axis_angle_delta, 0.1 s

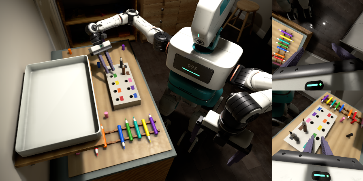R 289 -439 97, 18 61 -77, 98 -19 8, 31. L 492 246 281, 0 0 -100, 0 100 0, 128. Base. Camera 865 202 929, -51 -39 -77, -61 79 0

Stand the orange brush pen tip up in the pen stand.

right position: 4.2 3.6 0.1; rotation: 0.32 -0.51 -0.80 2.5
left position: 0.0 0.0 0.0
